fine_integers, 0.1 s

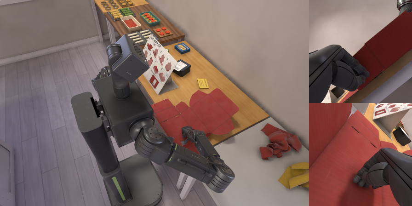R 379 -71 831, 3 6 -100, 16 99 7, 0, tips 9 53 98, 16 34 101, 4 35 100, -10 42 102, -23 44 92. L 251 136 844, 81 -15 -57, -56 11 -82, 0, tips 10 -38 101, 19 -39 104, 2 -42 106, -10 -42 102, -23 -44 92. Base. Camera -75 -518 1884, 30 57 -77, 89 -45 1
37886,-7075,83118,2486,31042,1020,0,949,5304,9787,1602,3426,10074,373,3498,9962,-1039,4154,10201,-2323,4355,9198,25112,13624,84442,-15046,18181,-9503,0,971,-3756,10095,1919,-3877,10442,245,-4240,10598,-1023,-4211,10232,-2348,-4402,9182,0,0,0

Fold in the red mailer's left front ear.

37877,-7396,82345,2498,31094,911,17,1729,7335,8066,1629,2180,9351,423,3250,9868,-1061,4195,10175,-2266,4417,9213,28724,13515,84999,-13651,20402,-9986,0,984,-3710,10208,1915,-4046,10449,214,-4098,10528,-1022,-4215,10234,-2340,-4399,9183,-3,-2,-1
